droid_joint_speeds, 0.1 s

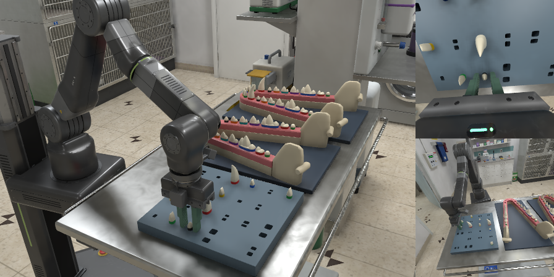R joints 17 45 75 0 61 82, 575 -223 905, 0 0 -100, 99 -16 0, 25. Torso joints 428. Base. Camera 907 -880 1494, -35 82 -45, 93 37 -5

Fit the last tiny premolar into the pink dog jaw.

[0.00, 0.00, 0.00, 0.00, 0.00, 0.00, 1.00, 0.000, 0.000, 0.000, 0.00]
